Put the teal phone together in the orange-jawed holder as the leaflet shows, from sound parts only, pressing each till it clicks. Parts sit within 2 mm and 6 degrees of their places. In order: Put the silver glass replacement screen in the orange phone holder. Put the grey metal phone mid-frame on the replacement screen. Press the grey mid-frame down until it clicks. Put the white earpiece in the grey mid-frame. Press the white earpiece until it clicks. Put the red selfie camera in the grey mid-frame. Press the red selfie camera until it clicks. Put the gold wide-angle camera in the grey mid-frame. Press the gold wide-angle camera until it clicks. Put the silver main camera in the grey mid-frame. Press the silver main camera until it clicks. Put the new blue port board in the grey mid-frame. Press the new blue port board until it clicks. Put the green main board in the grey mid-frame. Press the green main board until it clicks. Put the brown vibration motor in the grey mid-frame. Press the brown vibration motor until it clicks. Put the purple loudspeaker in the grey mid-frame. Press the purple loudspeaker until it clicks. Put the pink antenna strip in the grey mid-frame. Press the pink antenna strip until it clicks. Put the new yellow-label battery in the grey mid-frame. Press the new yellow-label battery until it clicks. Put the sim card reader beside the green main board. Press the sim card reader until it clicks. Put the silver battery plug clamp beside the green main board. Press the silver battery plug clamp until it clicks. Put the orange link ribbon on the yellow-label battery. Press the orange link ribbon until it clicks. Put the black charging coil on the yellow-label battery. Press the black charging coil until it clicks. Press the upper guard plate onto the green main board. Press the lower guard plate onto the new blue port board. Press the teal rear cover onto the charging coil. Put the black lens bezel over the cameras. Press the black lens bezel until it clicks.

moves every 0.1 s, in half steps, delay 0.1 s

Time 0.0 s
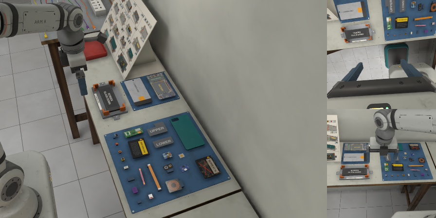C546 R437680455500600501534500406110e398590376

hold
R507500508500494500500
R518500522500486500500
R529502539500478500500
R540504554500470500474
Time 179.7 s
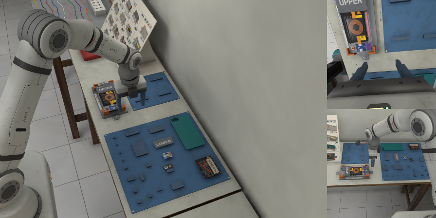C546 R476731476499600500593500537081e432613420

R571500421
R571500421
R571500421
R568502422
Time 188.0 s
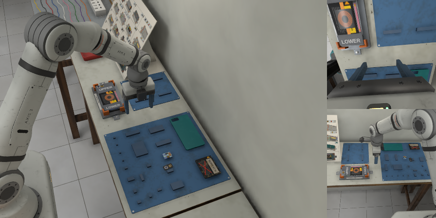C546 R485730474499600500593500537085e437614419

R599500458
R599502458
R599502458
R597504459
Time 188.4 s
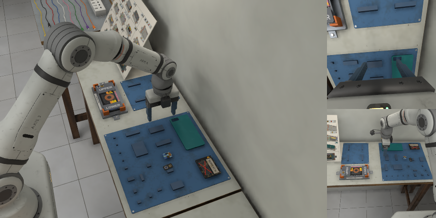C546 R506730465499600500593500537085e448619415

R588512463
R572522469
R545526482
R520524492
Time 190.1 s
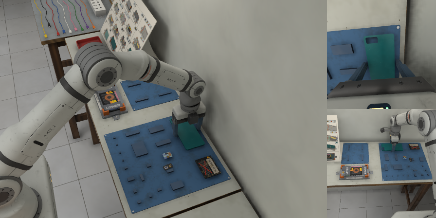C546 R528740456500600500593500537085e462631413

R500498500500500500482
hold
hold
hold
hold
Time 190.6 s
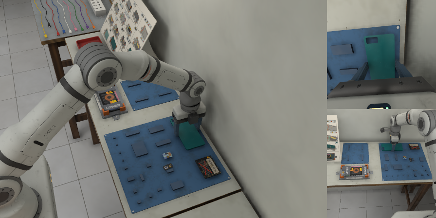C546 R528740456500600500593500537076e462631413

hold
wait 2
R497482501
R488464505
R464454518
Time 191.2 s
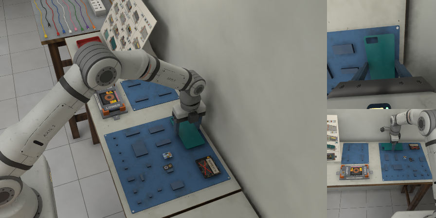C546 R527738456500600500593500537075e462631413

R438456534
R419470546
R410486549
R407496552
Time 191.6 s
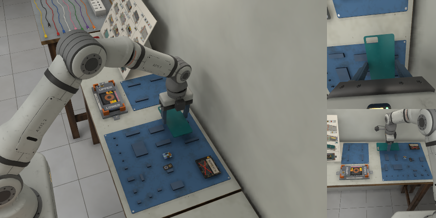C546 R514730464500600500593500537075e453623414

R405498551
R405498551
R405500551
R406500554
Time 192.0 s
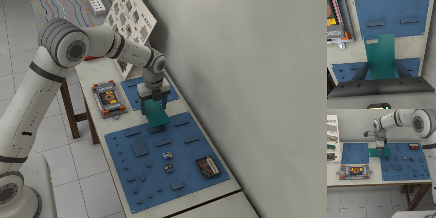C546 R496730473500600500593500537075e443618419

R406500554
R407498552
R407500552
R407500552
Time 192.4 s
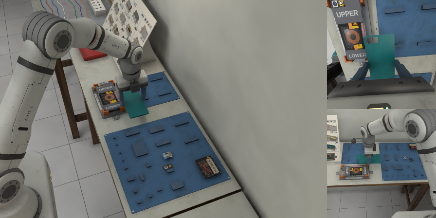C546 R476730485500600500593500537075e433616424

R408500550
R414502546
R428508540
R453514526
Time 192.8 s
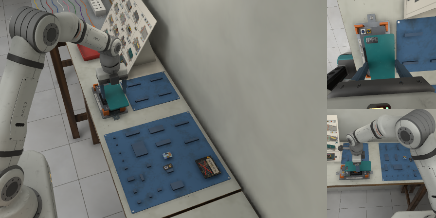C546 R454731497500600500593500537075e424616429

R478518513
hold
R499504502
hold
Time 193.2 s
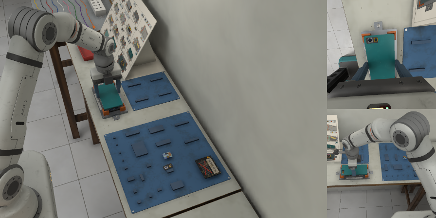C546 R450733499500600500593500537075e421617432

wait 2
R501506498
R500512500
R500514500
R498512499
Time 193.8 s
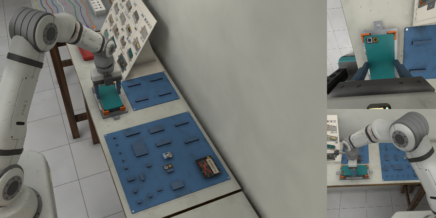C546 R450735499500600500593500537075e422618433

R498512499
R500516500
R500520500
R500526500
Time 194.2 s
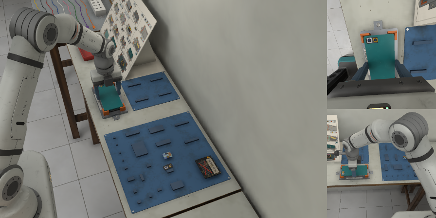C546 R450736499500600500593500537075e422619434

R500530500
R500534500
hold
R500532500
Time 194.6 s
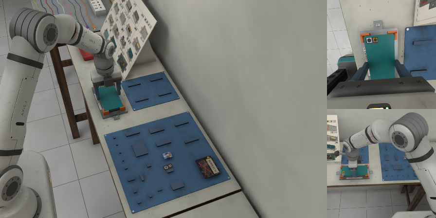C546 R450736499500600501593500537075e422619434

hold
hold
R500516500
R500502500498500499510
R500500500498500499507
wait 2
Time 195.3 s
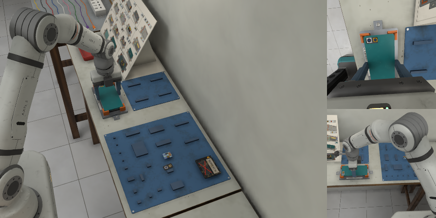C546 R450736499500600500593500537078e422619433

R501496498
R503482495
R509468487
R526470462500498500500
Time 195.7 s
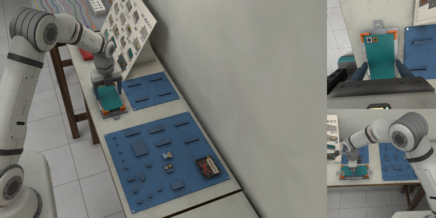C546 R450735499500600500593500537082e422618433

R547482434500496500461
R559492418
R564498413500496500500
R562500412
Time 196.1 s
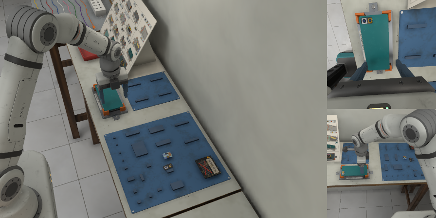C546 R459730487500600500592500539079e425612424

R562500412500498500500
R562498412500498500500
R565500412500496500500
R565500412498496499500
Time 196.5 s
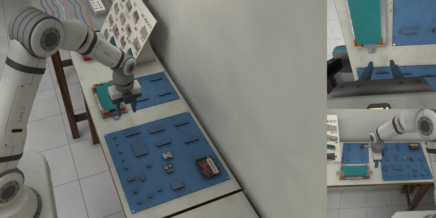C546 R472730468500600501591500541043e430608415

R562500412498496499500
R562500412
R562500412500498500500
R564500413500496500500
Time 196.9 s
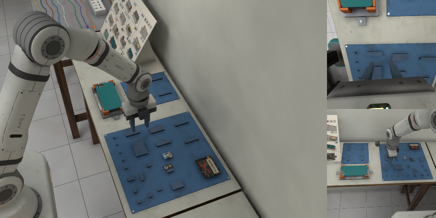C546 R486731449500600500590500543043e436607405

R564500413
R562500412498496499500
R561504414
R556514423498498499500
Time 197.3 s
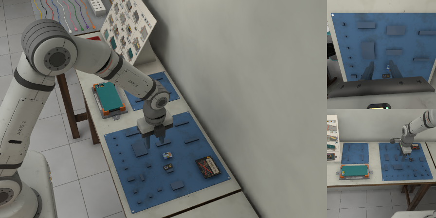C546 R499731430500600501589500546043e442607397

R546524436500498500500
R529526461
R513522484
R504514497
